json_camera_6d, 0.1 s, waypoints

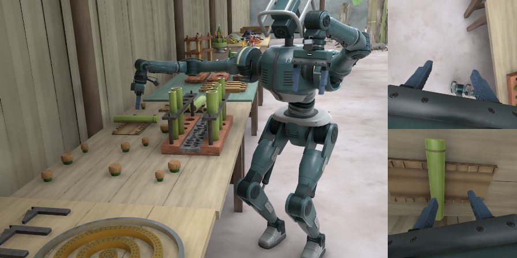R -290 -122 2087, -15 95 28, 10 29 -95, 60. L 358 -125 1267, -8 98 18, -76 -18 62, 77. Base. Camera 1350, -5 -95 -30
{"right": {"position": [-0.290, -0.122, 2.087], "rotation": [0.985, 0.112, 0.134, 0.096, 0.294, -0.951], "gripper": 0.060}, "left": {"position": [0.358, -0.125, 1.267], "rotation": [-0.642, 0.086, -0.762, -0.763, -0.176, 0.622], "gripper": 0.077}, "base": [0.000, 0.000, 0.000]}

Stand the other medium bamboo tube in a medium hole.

{"right": {"position": [-0.293, -0.105, 2.121], "rotation": [0.995, 0.047, -0.091, -0.101, 0.298, -0.949], "gripper": 0.060}, "left": {"position": [0.358, -0.125, 1.267], "rotation": [-0.649, 0.082, -0.756, -0.756, -0.177, 0.630], "gripper": 0.077}, "base": [0.000, 0.000, 0.001]}
